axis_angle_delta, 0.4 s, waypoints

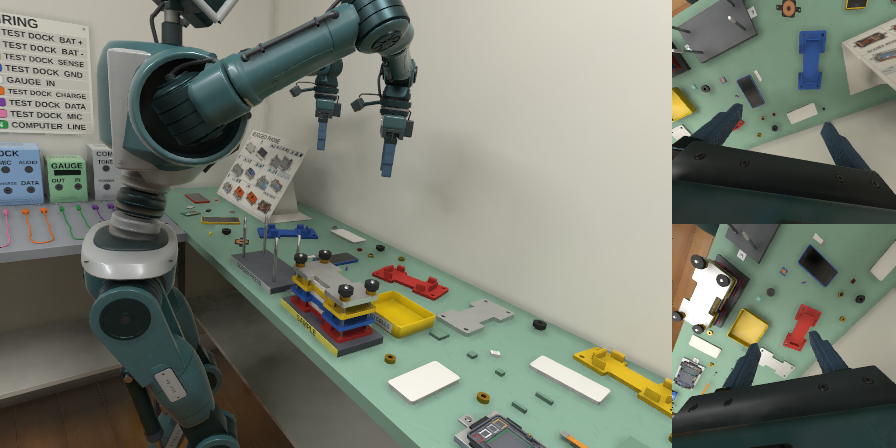R 484 -92 1115, 0 0 -100, 43 90 0, 68. L 430 198 1128, 1 0 -100, 36 93 0, 110. Base. Camera -4 -953 1269, 39 88 -29, 92 -37 11

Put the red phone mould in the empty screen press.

right position: 6.4 0.6 -13.5; rotation: 0.02 -0.02 -1.00 20.3
left position: 0.0 0.0 0.0; rotation: -0.11 0.99 0.03 0.1
